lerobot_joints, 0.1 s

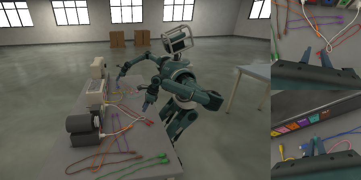R joints 111 71 -121 108 -118 52 56, 543 -377 79, 61 -7 -79, -12 -99 -1, 12. L joints 69 97 -50 130 -85 83 25, 358 370 169, 37 -6 -93, -18 -98 0, 33. Torso joints 344. Base. Camera 479 1109 672, -8 -89 -45, -99 11 -3
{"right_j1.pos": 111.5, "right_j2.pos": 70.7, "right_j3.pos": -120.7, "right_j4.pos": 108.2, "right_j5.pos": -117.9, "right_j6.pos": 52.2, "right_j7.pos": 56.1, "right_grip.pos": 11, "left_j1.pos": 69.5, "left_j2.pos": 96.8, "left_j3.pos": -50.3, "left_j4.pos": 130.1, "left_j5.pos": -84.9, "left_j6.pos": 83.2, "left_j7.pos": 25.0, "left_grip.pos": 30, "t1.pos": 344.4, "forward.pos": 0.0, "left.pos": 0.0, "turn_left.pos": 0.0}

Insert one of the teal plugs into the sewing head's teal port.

{"right_j1.pos": 108.5, "right_j2.pos": 69.0, "right_j3.pos": -120.9, "right_j4.pos": 99.5, "right_j5.pos": -111.3, "right_j6.pos": 44.5, "right_j7.pos": 42.7, "right_grip.pos": 0, "left_j1.pos": 69.5, "left_j2.pos": 96.8, "left_j3.pos": -50.3, "left_j4.pos": 130.0, "left_j5.pos": -84.9, "left_j6.pos": 83.3, "left_j7.pos": 25.0, "left_grip.pos": 30, "t1.pos": 344.5, "forward.pos": 0.2, "left.pos": 0.0, "turn_left.pos": 0.0}
